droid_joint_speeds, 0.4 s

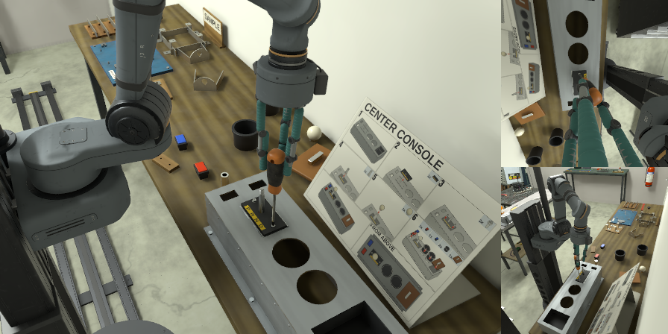R joints 12 20 3 112 -30 80 -3, 420 -198 279, -10 -8 -99, -74 -66 13, 38. Torso joints 838. Base. Camera 67 -754 831, 35 67 -65, 88 -47 -1

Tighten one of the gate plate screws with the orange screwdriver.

[0.03, -0.07, 0.00, 0.00, -0.01, 0.01, -0.24, 0.83, 0.000, 0.000, 0.000, 0.000]
